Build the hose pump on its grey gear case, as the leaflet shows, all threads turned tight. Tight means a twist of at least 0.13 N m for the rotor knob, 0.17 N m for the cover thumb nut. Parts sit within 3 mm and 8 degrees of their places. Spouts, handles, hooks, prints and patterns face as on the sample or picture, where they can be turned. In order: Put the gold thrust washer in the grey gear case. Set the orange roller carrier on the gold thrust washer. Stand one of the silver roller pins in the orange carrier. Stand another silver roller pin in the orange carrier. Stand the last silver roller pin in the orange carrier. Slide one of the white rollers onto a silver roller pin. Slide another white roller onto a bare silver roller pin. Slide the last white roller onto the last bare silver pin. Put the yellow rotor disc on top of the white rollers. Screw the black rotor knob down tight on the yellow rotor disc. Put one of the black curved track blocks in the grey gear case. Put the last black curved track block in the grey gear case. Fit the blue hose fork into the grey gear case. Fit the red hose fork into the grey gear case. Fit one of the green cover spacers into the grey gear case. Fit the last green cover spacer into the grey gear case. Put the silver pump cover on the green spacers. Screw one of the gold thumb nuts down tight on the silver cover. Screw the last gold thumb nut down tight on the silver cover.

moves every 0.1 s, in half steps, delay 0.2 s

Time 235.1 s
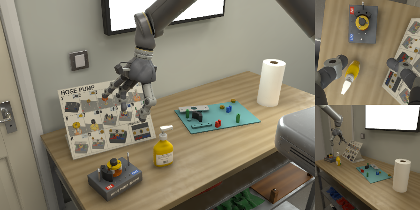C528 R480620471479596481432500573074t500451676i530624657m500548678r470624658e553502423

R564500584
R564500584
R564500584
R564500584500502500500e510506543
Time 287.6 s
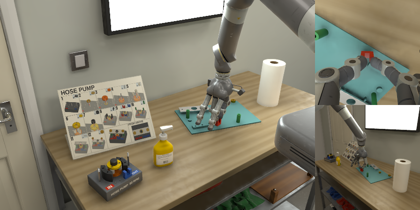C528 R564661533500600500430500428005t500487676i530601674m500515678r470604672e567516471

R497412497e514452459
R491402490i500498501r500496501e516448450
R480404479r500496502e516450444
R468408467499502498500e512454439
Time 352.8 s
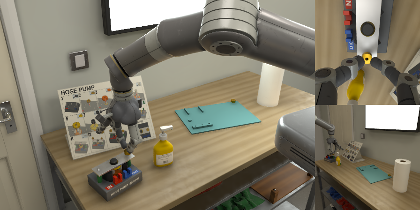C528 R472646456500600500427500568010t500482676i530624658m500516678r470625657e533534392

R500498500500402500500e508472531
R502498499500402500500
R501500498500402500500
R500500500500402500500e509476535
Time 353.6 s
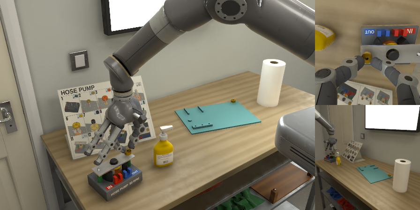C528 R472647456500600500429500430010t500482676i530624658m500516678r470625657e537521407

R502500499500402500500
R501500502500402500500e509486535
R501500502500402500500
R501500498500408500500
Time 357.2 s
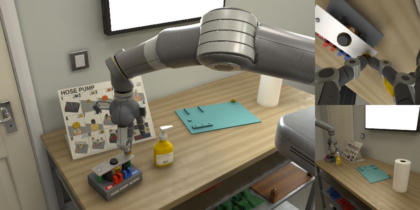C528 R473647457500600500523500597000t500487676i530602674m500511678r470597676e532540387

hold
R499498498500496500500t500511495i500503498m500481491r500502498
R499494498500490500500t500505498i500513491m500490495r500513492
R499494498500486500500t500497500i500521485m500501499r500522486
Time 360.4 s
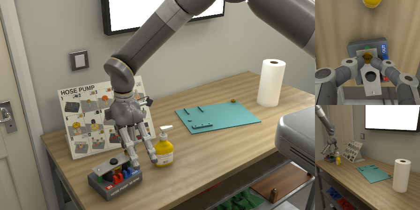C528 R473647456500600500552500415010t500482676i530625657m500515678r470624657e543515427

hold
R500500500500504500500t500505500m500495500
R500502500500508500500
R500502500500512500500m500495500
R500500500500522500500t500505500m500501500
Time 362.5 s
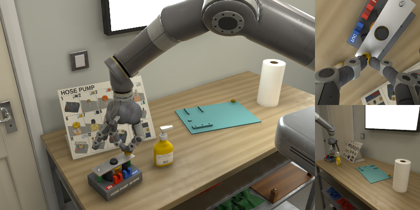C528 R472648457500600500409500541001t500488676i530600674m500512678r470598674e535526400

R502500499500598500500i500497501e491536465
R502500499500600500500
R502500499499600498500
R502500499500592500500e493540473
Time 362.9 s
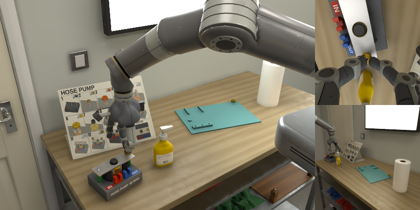C528 R473648457500600500463500593001t500487676i530596675m500512678r470595676e533534392

R501500498500556500500
R499500498500518500500
R499500498500502500500
hold
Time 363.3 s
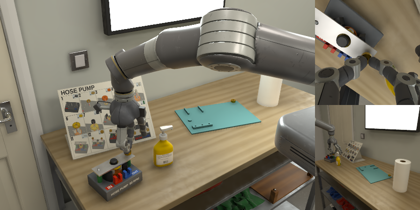C528 R473648457500600500525500597001t500487676i530595676m500512678r470595676e532541387

hold
R499498498500494500500t500508496i500507497m500484493r500508496
R499494498500490500500t500501499i500517491m500495497r500517491
R499494498498486501500t500495500i500522487m500503499r500522487
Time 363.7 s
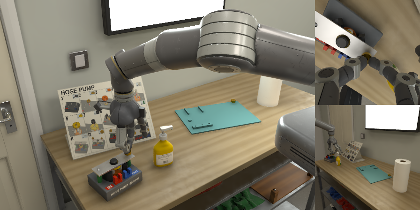C528 R473648457500600500526500596001t500487676i530595676m500512678r470595676e532541387

R500494500498478501500t500494501m500504500r500519487
R500496500500446500500i500514489r500513490
R500500500500416500500r500508493e504470524
R501500502500404500500t500499500
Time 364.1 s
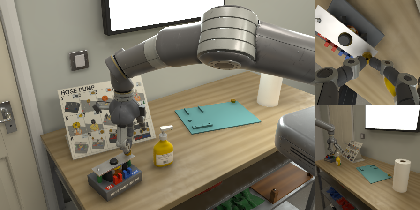C528 R473647457500600500516500599006t500485675i530616664m500514678r470617664e532539388

R501500502500402500500
R500498500500400500500e507468533
R500498500500402500500
R499500498500402500500
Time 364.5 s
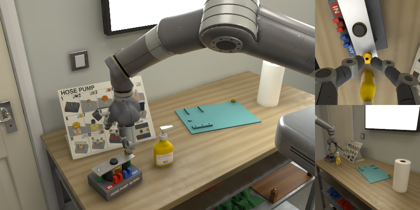C528 R473647457500600500449500586010t500482676i530624657m500516678r470624657e534531394

R500500500500402500500e509474535
R500498500500402500500
R501498498500402500500
R500498500500402500500e509478533
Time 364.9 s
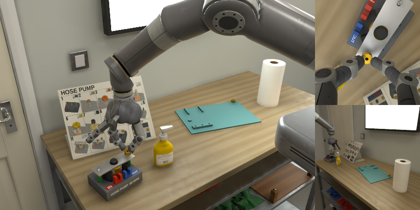C528 R472647457500600500404500526010t500482676i530624657m500516678r470624657e536525402

R500500500500404500500
R502502499500402500500
R502500499500402500500
R502498499500402500500e509486533
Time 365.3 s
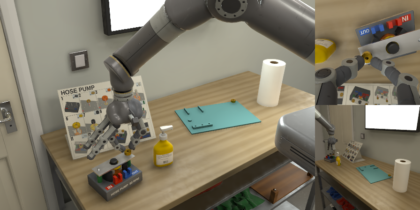C528 R472647456500600500412500453010t500482676i530624657m500516678r470624657e538520410

R500498500500402500500
R502500499500404500500
R502500501500402500500
R502500501500402500500e509492535
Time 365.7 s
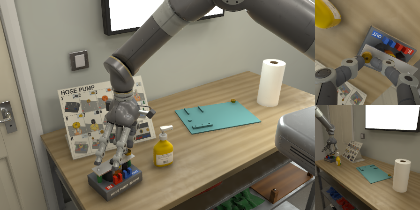C528 R473647456500600500469500405010t500482676i530624657m500516678r470625657e540516418

R500500500500408500500
R500502500500438500500
R501504502500472500500
hold
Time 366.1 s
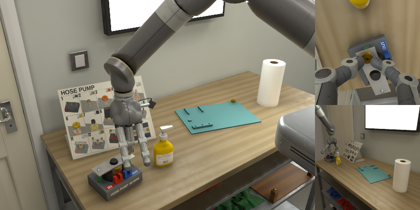C528 R473647456500600500541500409010t500482676i530624657m500516678r470625657e543514426

hold
hold
hold
R500502500500504500500t500505500m500494500
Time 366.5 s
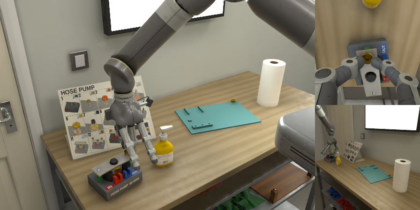C528 R473647456500600500552500415010t500482676i530624657m500516678r470625657e543515428

R500502500500508500500
R500500500500512500500t500505500m500494500
R500502500500522500500t500505500m500493499
R500502500500554500500t500502499m500494498e493506475
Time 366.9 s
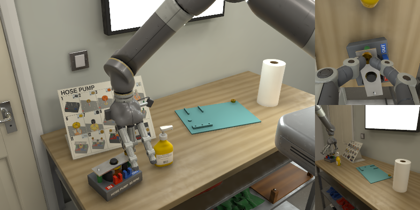C528 R473648456500600500549500413004t500486676i530624657m500513679r470625657e543515427

R499502502500584500500t500507497i500496504m500486494r500496504
R499504502500598500500t500511494i500493506m500479490r500493506
R499502502500602500500t500514494i500493506m500477489r500493506e487512458
R499502502500602500500i500492506r500492506
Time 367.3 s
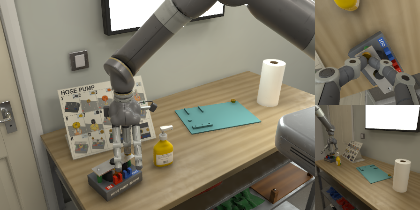C528 R473647456500600500504500400001t500488676i530623659m500512679r470623658e542516423

R499502502502602499500i500492506r500492506
R501502502502600499500i500492506r500492506
R501502502500602500500i500492505r500492505e489520458
R501502502500602500500i500492505r500492505
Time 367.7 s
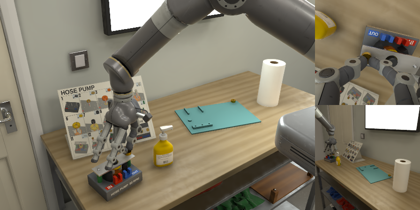C528 R472648456500600500433500426001t500488676i530613666m500512679r470613666e539518415

R501502502502600499500t500513494i500494504r500493504
R502502501502600499500i500493504r500493504e489526458
R502502501500600500500i500496502r500494503
R502502501500600500500
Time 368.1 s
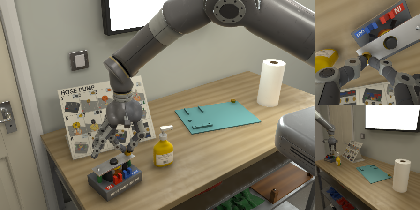C528 R472648456500600500400500494001t500488676i530604672m500512679r470604672e537522407

R502502501502600499500i500498501r500496502e489532459
R502502501502600499500
R502502501500600500500e491536461
R502502499500600500500
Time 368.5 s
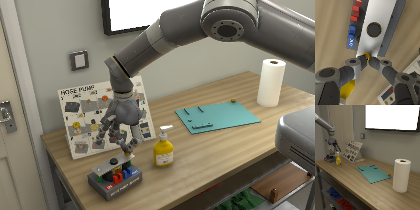C528 R472648457500600500424500565001t500488676i530600674m500512679r470598675e534528398

R502502499499600498500
R502502499499600498500
R502502499500592500500e494540469
R501502498502558499500
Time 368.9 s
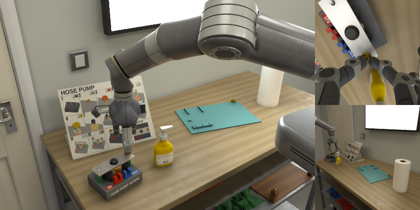C528 R473648457500600499491501600001t500488676i530599675m500512679r470597676e532536391

hold
hold
hold
R499498498498496501500t500512495i500501499m500479490r500501499
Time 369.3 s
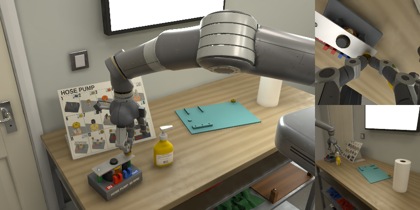C528 R473648457500600500526500596001t500488676i530599675m500512679r470597676e532541386

R500496500498490501500t500505497i500512493m500489494r500513493
R499496498500486500500t500497499i500520487m500500498r500522486
R499494498500478500500t500495500i500520486m500504499r500522485
R499494498500446500500t500494500i500513490
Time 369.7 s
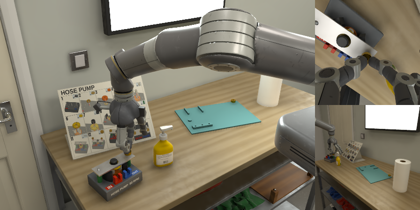C528 R473648457500600500522500598001t500487676i530606671m500512679r470605672e532541387

R501498502500416500500t500496501i500508493m500503500r500509493
R501500502500404500500e506468529
R500500500500402500500
R500500500500400500500
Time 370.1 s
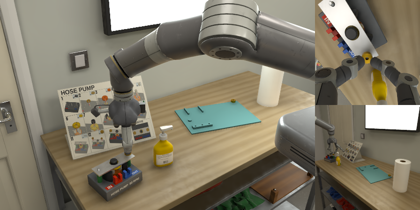C528 R473647457500600500475500597010t500482676i530623658m500516678r470623658e533535391

R500498500500400500500e507468533
R500500500500402500500
R499500498500404500500
R499498498500402500500e509474535
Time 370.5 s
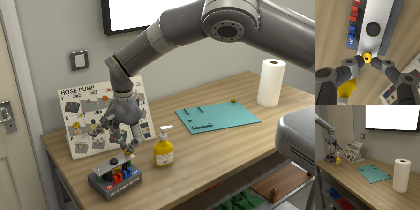C528 R473647457500600500415500552011t500482676i530624657m500516678r470625657e535528398

R502498499500402500500
R502500499500402500500
R500500500500402500500e507482535
R500500500500402500500
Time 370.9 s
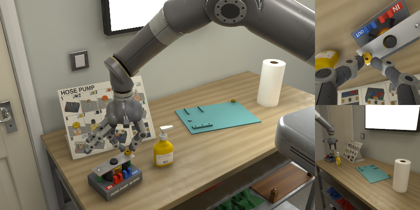C528 R473647456500600500402500480011t500482676i530624657m500516678r470625657e537522406

R502500499500402500500
R502500501500402500500e509488535
R502498499500402500500
R501498498500402500500
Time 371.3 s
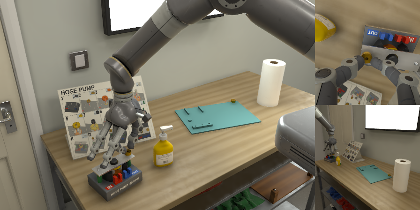C528 R473647456500600500443500418011t500482676i530624657m500516678r470625657e539518414

R502500499500404500500
R501500502500404500500e507494535
R501500502500408500500
R500502500500438500500
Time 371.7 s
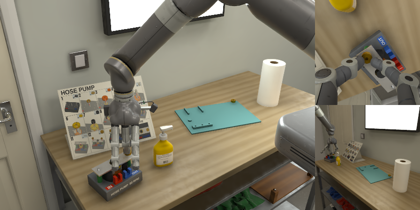C528 R473647456500600500515500401011t500482676i530624657m500516678r470625657e542515422

R502504499500472500500
R500504500500490500500
R500502500
hold
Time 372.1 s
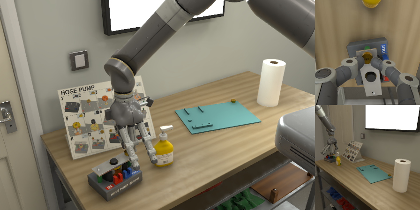C528 R473647456500600500552500414011t500482676i530624657m500516678r470625657e543515427

hold
R502500499500506500500t500506500m500495500
R500502500500510500500
R500502500500512500500t500506500m500495500
R500500500500522500500t500506500m500495500
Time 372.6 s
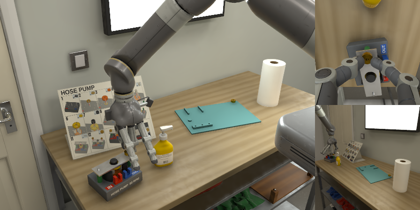C528 R473648456500600500551500414009t500483676i530624657m500515678r470625657e543515428

R500502500500554500500t500503499m500496499e491506475
R500502500500584500500t500506497i500496504m500489495r500497502
R500504500500598500500t500510494i500493506m500481491r500493506
R498502501500602500500t500513493i500493506m500479489r500493506e487514460
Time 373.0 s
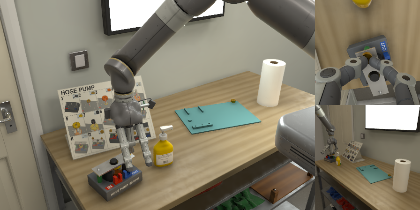C528 R473648456500600500530500405001t500489677i530624657m500513679r470625657e542515425

R499502502500600500500i500492506r500492506
R501502502500600500500t500513494i500492506r500492506
R501502502500600500500i500492506m500479490r500492506e489518458
R501502502500600500500i500492505r500492505
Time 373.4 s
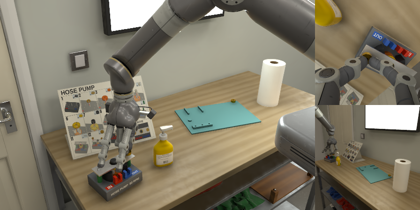C528 R473648456500600500457500410001t500488676i530617663m500512678r470617664e540517417

R501502502502600499500i500492505r500492505
R501502502500600500500i500493504r500493504e489524458
R501502502500600500500i500492504r500492504
R501502502500600500500
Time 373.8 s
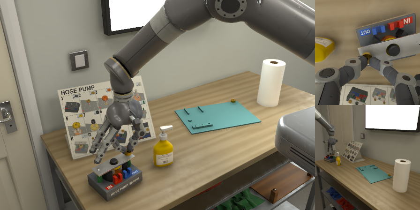C528 R472648456500600500406500466001t500488676i530607670m500512678r470607671e537521408

R502502501500600500500i500495503r500495503
R502502501502600499500i500495502r500495502e489532459
R502502501501600498500
R502502501500598500500e490536463
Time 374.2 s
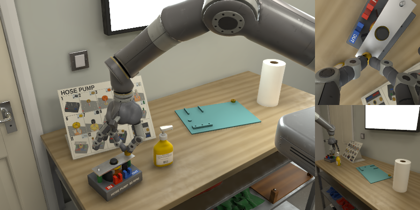C528 R472648457499600499409500541001t500488676i530599674m500513678r470599674e535526401

R502502501500600500500
R502502499500600500500
R502502499499600498500e493542467
R502502499499592498500
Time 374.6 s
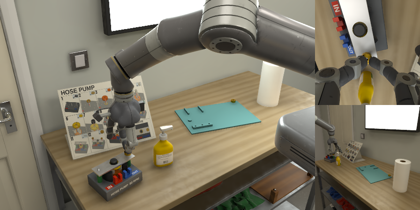C528 R473648457500600500463500593001t500488676i530595676m500512678r470595676e533534392

R502502499502556499500
R500502500500520500500
hold
R500502500500498500500
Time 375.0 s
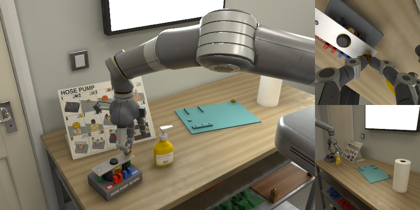C528 R473648457500600500525500597001t500488676i530595676m500512678r470595676e532541387

hold
hold
R500498500500496500500
R500494500500490500500t500508496i500507497m500485493r500508496
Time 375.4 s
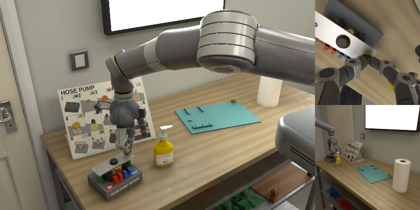C528 R473648457500600500526500596001t500488676i530595676m500512678r470595676e532541387

R500494500500486500500t500500498i500517491m500495497r500517491
R500494500500476500500t500495500i500522487m500502499r500522487
R499494498500444500500t500494501m500504500r500516489
R499498498500410500500t500495501i500514489r500514489e505466526
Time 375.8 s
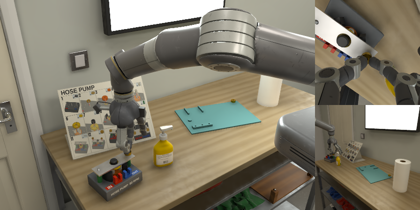C528 R473648457500600500520500598001t500488676i530602673m500512678r470603672e532540387

R501500502500396500500
R500500500500394500500t500499500m500501500e507464533
R500498500500394500500
R500498500500392500500
